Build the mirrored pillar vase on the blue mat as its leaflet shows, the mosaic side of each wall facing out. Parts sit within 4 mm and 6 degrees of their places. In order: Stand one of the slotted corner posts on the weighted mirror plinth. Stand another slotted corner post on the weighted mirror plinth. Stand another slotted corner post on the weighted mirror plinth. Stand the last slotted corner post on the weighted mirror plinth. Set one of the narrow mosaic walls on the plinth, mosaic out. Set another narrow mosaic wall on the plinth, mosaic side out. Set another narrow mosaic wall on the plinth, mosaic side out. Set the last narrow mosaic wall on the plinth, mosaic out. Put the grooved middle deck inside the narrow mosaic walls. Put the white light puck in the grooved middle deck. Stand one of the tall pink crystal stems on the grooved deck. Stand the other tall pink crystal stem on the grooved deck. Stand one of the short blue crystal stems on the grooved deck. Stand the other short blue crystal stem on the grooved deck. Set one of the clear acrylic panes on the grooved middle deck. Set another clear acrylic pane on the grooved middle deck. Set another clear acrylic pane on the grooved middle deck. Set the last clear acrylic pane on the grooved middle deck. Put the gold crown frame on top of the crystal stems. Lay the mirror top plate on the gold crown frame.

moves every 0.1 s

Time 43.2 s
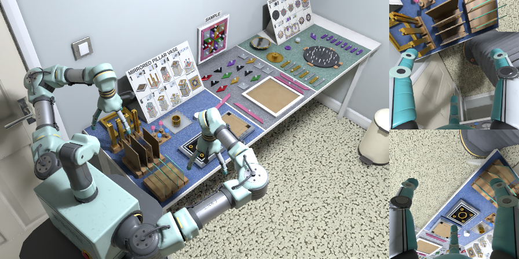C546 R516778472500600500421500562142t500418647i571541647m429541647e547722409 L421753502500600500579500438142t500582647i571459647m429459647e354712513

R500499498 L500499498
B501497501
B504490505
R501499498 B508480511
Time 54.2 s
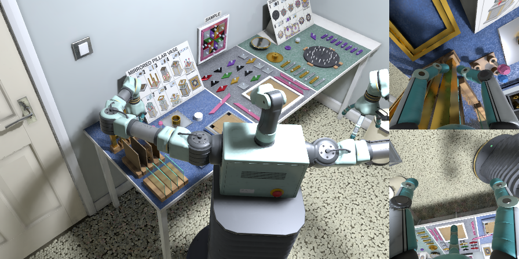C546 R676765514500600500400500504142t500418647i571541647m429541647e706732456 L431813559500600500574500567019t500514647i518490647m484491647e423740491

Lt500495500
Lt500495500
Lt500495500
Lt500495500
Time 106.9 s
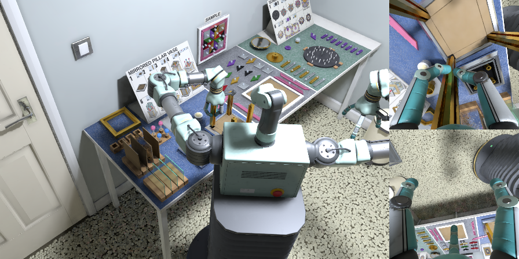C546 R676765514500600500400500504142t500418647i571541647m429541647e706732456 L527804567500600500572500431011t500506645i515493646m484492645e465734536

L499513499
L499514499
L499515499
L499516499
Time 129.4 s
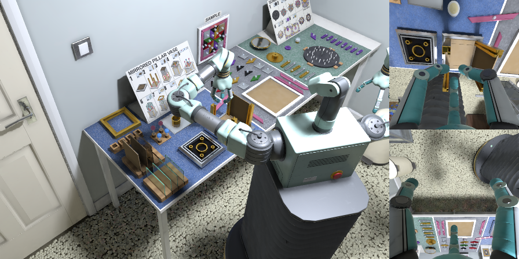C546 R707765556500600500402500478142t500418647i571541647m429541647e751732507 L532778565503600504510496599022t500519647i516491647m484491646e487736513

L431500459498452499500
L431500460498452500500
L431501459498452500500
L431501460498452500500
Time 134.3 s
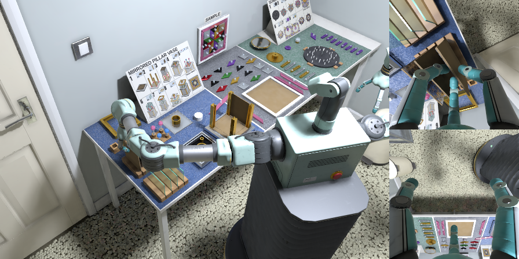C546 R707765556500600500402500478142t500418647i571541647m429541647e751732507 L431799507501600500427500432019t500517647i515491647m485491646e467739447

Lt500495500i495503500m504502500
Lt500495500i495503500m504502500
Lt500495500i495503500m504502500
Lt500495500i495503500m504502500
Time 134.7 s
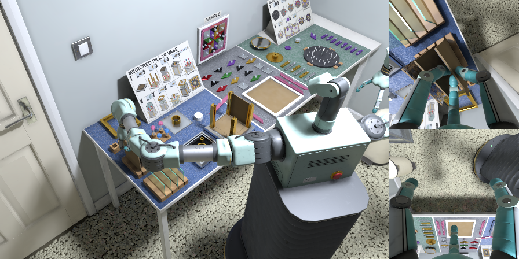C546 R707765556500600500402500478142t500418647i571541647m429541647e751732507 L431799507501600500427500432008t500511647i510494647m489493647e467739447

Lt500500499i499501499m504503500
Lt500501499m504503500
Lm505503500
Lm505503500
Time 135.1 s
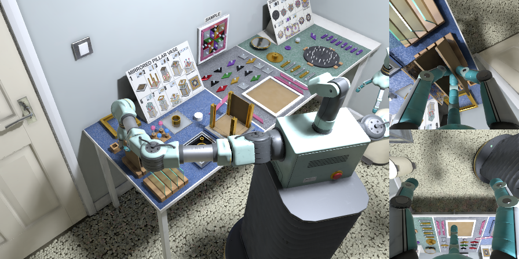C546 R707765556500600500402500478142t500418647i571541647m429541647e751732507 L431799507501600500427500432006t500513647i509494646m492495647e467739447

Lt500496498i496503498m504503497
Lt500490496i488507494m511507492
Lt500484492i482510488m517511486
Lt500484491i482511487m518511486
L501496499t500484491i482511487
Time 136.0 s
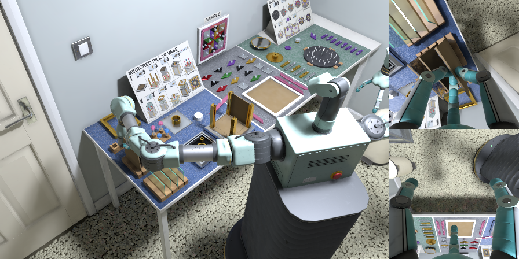C546 R707765556500600500402500478142t500418647i571541647m429541647e751732507 L431794507500600500427500432000t500511646i506496645m495496646e467738447

L501433499500506500500
L501429499500512500500
L502438499501516500500
L502450499501517500500m518512486
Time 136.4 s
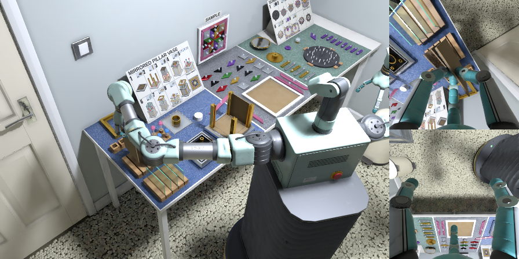C546 R707765556500600500402500479142t500418647i571541647m429541647e751732507 L431774507500600500421500439000t500510646i506496645m495496646e467736450

L502461499501518500500
L501467499500518500500
L501469499500518500500
L502468500500519500500
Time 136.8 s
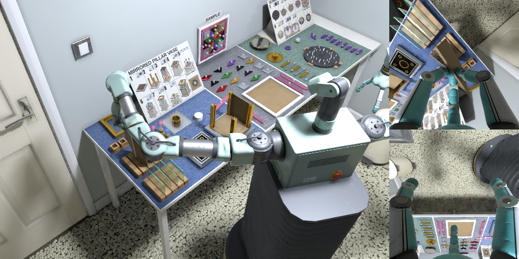C546 R707765556500600500402500478142t500418647i571541647m429541647e751732507 L431763507500600501411500454000t500511646i506496645m495496646e467732453

L503465500500521500500
L504463500500523500500
L506462501500525500500
L518465506501530500500
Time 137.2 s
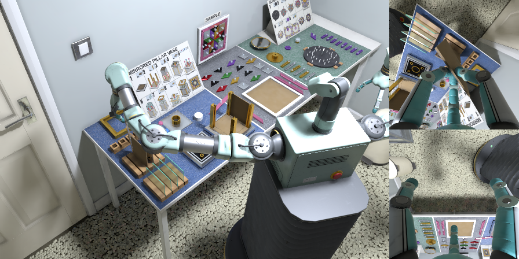C546 R707765556500600500402500478142t500418647i571541647m429541647e751732507 L432753508501600501403501476000t500511646i506496645m495496646e468725455

L533469513501537501500e505475499
L549477520501542501500e504479498
L559483525501545501500e504481500
L566489527501545500500e504483502
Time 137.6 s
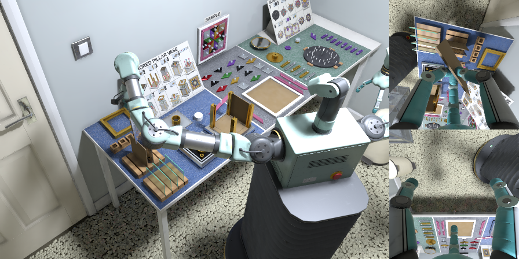C546 R707765556500600500402500478142t500418647i571541647m429541647e751732507 L443746513500600501401500516000t500511646i506496645m495496646e469718455

L568492529501545500500
L569493529501545500500
L569493530501545500500
L569493530501546500500
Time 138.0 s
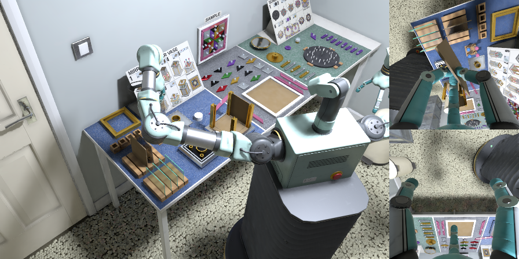C546 R707765556500600500402500478142t500418647i571541647m429541647e751732508 L464744522500600502419499559000t500511646i506496645m495496646e470714457

L569493530501546500500
L569494530501546500500
L569494531501545500500
L569494531501545499500
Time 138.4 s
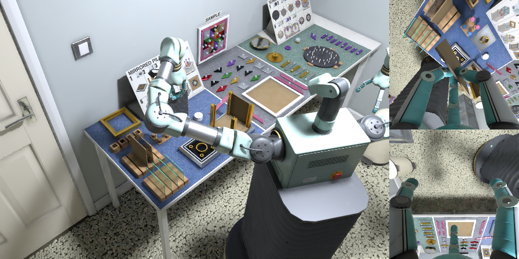C546 R707765556500600500402500478142t500418647i571541647m429541647e751732508 L484742532500600502456498590000t500511646i506496645m495496646e472709466

L569493531501546499500
L569493531502546499500
L569493531502546499500
L569494530502545500500
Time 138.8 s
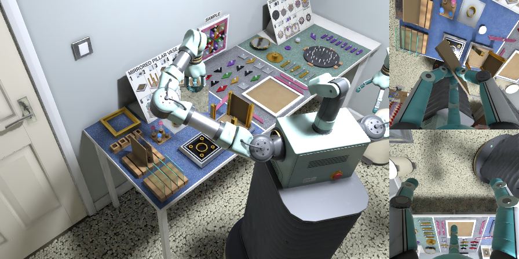C546 R707765556500600500402500478142t500418647i571541647m429541647e751732507 L505740542501600503502497600000t500511646i506496645m495496646e477703479

L569495530502546500500
L569497530502546500500
L566500529502544500500
L557511525501538500500
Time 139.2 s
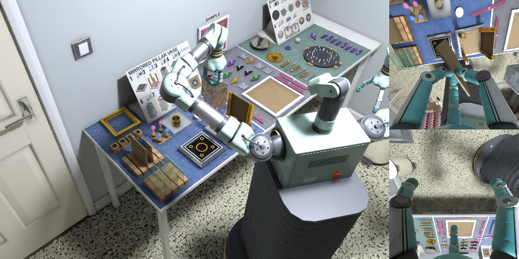C546 R708765556500600500402500478142t500418647i571541647m429541647e751732507 L525740551502600503548496588000t500511646i506496645m495496646e485699494

L544523519501529500500
L527531511501518500500
L514531505501510499500
L504522501
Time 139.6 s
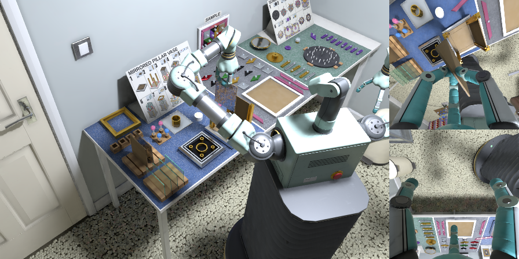C546 R708765556500600500402500478142t500418647i571541647m429541647e751732507 L537747557502600503569496573000t500511646i506496645m495496646e489701503

hold
hold
L500501498
hold
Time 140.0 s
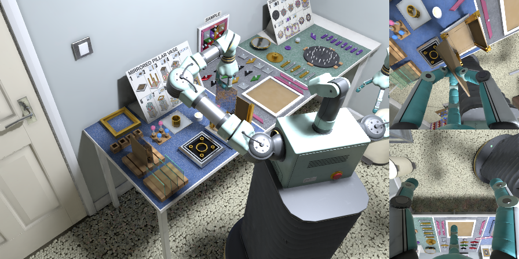C546 R708765556500600500402500478142t500418647i571541647m429541647e751732507 L537750557503600504570495572000t500511646i506496645m495496646e488703503

Lt500486492m519511485
hold
Lm518511487
hold
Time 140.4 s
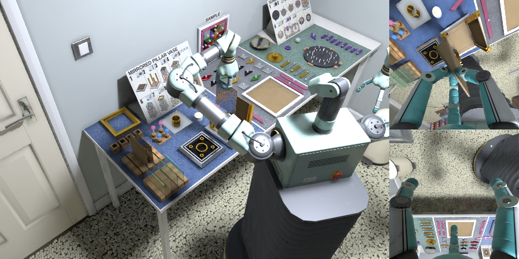C546 R708765556500600500402500479142t500418647i571541647m429541647e751732507 L537751557503600504570495572000t500511646i506496645m495496645e488703503

hold
hold
hold
L498499499
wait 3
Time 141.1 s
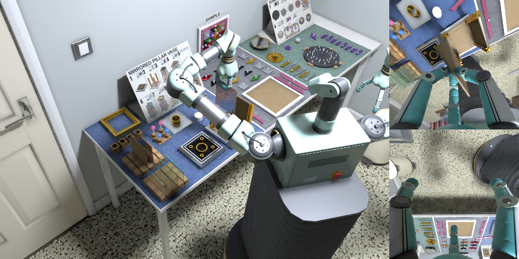C546 R708765556500600500402500478142t500418647i571541647m429541647e751732507 L537751557503600504570495572000t500511646i506496645m495496646e488704503

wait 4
L498502498501499500500
L497506499501498500500
L497509499
L497510499
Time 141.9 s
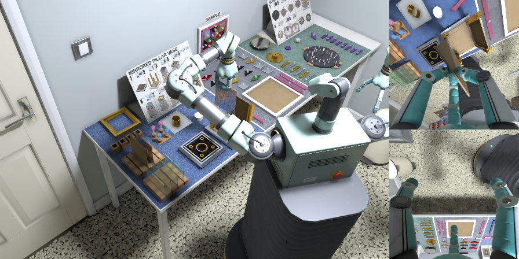C546 R708765556500600500402500478142t500418647i571541647m429541647e751732507 L536752557503600504569495573000t500511646i506496645m495496646e487705503

L498510499
L499509499
L500507499
hold
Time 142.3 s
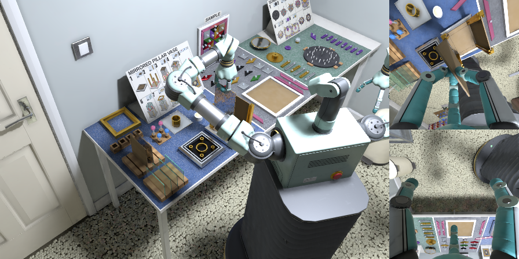C546 R708765556500600500402500478142t500418647i571541647m429541647e751732507 L536755557503600504568495573000t500511646i506496645m495496646e487707503

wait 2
L499499498
hold
L499500498
L499508499
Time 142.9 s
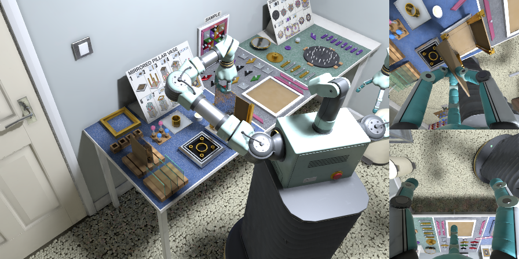C546 R708765556500600500402500478142t500418647i571541647m429541647e751732507 L536756557503600504568495573000t500511646i506496645m495496646e487707503

L499519499
L499535499
L499547499
L499556499
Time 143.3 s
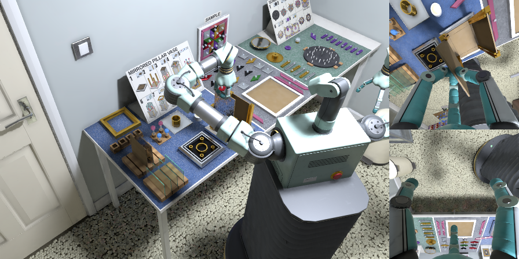C546 R708765556500600500402500479142t500418647i571541647m429541647e751732507 L536767557503600504568495573000t500511646i506496645m495496646e485712504

L499559499
L500557499e496528505
L500551498e498525505
L500540499e499522505
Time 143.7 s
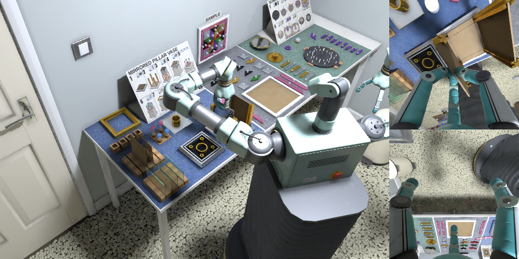C546 R708765556500600500402500479142t500418647i571541647m429541647e751732507 L536784557503600504568495573000t500511646i506496645m495496646e484721506

L499530498e499517503
L499522498e500513503
L499517498e500510502
L500511498e500508502
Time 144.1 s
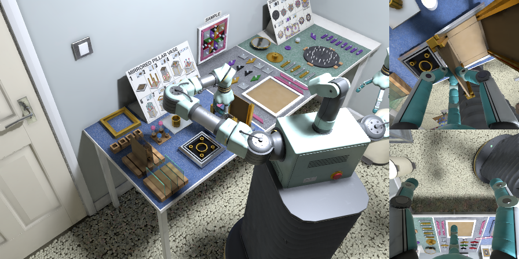C546 R708765556500600500402500478142t500418647i571541647m429541647e751732507 L536791557503600504568495573000t500511646i506496645m495496646e483725506

L500506499
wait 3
Lt500493497i491505495m509506494
Lt500499500i499500500m501500500
Lt500502500i501499500m499499500
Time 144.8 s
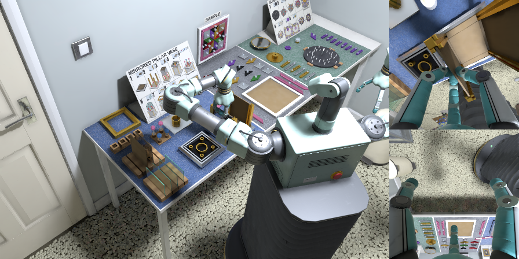C546 R708765556500600500402500478142t500418647i571541647m429541647e751732507 L536792557503600504568495573002t500511647i507496645m494495646e483727506

Lt500503500i502499500m498499500
L499500499t500503499i503499499m497499499
Lt500507500i507497500m492496500
Li507497501m492496500
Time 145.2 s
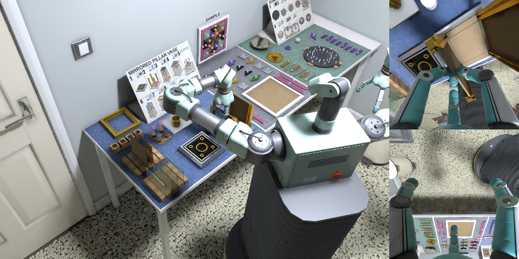C546 R708765556500600500402500479142t500418647i571541647m429541647e751732507 L536793557503600504568495573009t500516646i510494645m491494646e483727506

Lt500503500i506497501m493497500
Lm496499501
Li502499501
L499493499
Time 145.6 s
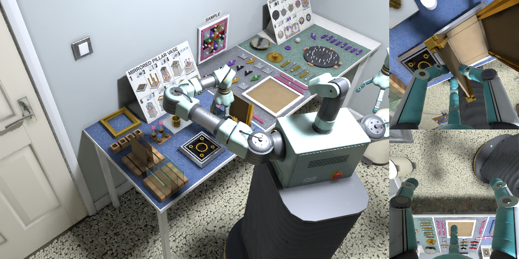C546 R708765556500600500402500478142t500418647i571541647m429541647e751732507 L536793557503600504568495573021t500519646i515491646m484491647e483727506

L499482499m499500500
L494470496
L484462492
L468464485499501501500
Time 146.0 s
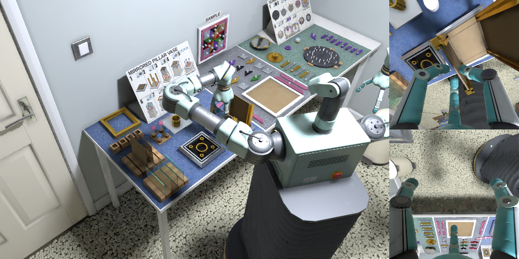C546 R708765556500600500402500478142t500418647i571541647m429541647e751732507 L535786556503600504568495573022t500519646i516491647m484491647e483723504

L452475479
L439487474
L433497471499501500500
L430501471499502500500
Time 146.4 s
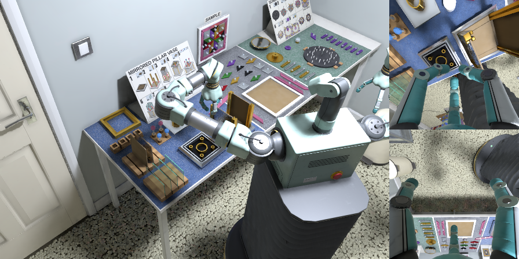C546 R708765556500600500402500478142t500418647i571541647m429541647e751732507 L519780550502600504569496572022t500519646i516491647m483491647e476721491

L430503470499502501500
L430503470
L430503470499501501500
L430503470499501501500
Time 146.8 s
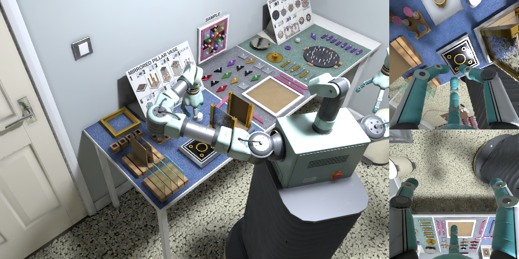C546 R707765556500600500402500478142t500418647i571541647m429541647e751732507 L498781541502600503570497571022t500519646i516491647m483491647e470724474

L429503470499502501500
L430503470
L430503470499502501500
L430503470
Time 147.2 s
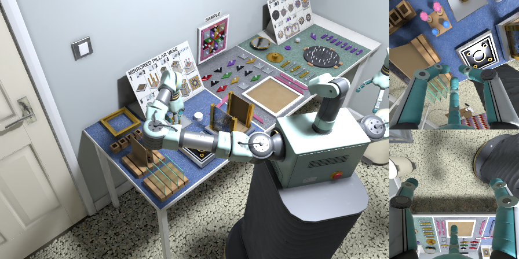C546 R707765556500600500402500478142t500418647i571541647m429541647e751732507 L477783533502600502572497570022t500519646i516491647m483491647e468728461

L430503470499502502500
L431504470
L433503471
L442505475499501501500
